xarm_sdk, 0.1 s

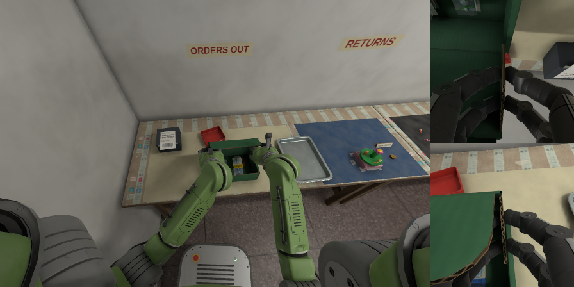R 522 -168 961, 74 8 -66, 9 -100 -2, 0, tips 18 -6 147, 18 8 146, -18 9 147, -18 -5 146. L 495 36 960, 74 12 -66, -17 98 -1, 0, tips 19 8 147, 18 -6 146, -18 -7 146, -18 7 146. Base. Camera 104 1 1570, 59 2 -81, 3 -100 0
right.set_servo_cartesian([521.8, -168.0, 961.3, -178.0, -48.5, 3.4])
right.set_gripper_position(0)
right.move_thumb(18.3, -6.4, 146.6)
right.move_index(18.4, 7.8, 146.3)
right.move_middle(-18.4, 9.1, 147.3)
right.move_ring(-18.4, -4.7, 146.1)
left.set_servo_cartesian([494.5, 36.5, 960.0, -178.7, 48.8, -169.1])
left.set_gripper_position(0)
left.move_thumb(18.5, 7.5, 146.6)
left.move_index(18.4, -6.4, 145.8)
left.move_middle(-18.4, -7.3, 146.4)
left.move_ring(-18.4, 7.0, 145.8)
base.move(0.0, 0.0, 0.0)

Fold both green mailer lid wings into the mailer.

right.set_servo_cartesian([509.4, -168.5, 946.7, -176.7, -58.5, 2.4])
right.move_thumb(18.3, 2.9, 142.2)
right.move_index(18.4, -3.7, 140.5)
right.move_middle(-18.4, -8.0, 139.4)
right.move_ring(-18.4, 7.8, 140.2)
left.set_servo_cartesian([482.1, 35.0, 945.5, -177.5, 58.8, -168.1])
left.move_thumb(18.5, -2.8, 142.0)
left.move_index(18.4, 4.2, 141.0)
left.move_middle(-18.4, 5.0, 140.6)
left.move_ring(-18.4, -3.9, 141.0)
base.move(-0.1, 0.0, 0.0)
